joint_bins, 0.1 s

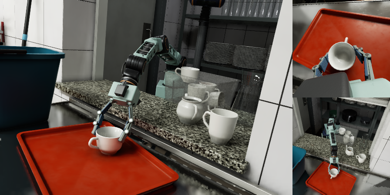R joints 18 66 18 42 -25 36 11, 870 -179 -10, 60 -14 -79, -21 -98 1, 90. Torso joints 380. Camera 1609 21 334, -96 -12 -26, -15 98 11

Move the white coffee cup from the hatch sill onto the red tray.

128 128 128 129 128 128 128 216 128
